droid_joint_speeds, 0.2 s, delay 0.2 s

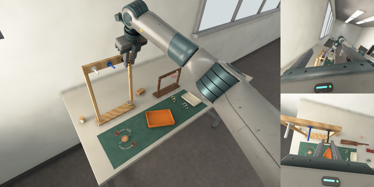R joints 85 -13 -61 60 -123 92 15, 718 234 404, 34 25 -91, 75 -65 10, 27. L joints 15 54 64 126 -74 87 25, 411 490 635, 85 -52 -7, -44 -79 43, 128. Torso joints 824. Camera 136 26 756, 72 19 -67, 25 -97 0

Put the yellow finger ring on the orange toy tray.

[-0.05, 0.27, 0.04, 0.42, 0.07, 0.19, 0.20, 0.83, 0.00, 0.00, 0.00, 0.00, 0.00, 0.00, 0.00, 0.00, 0.000]
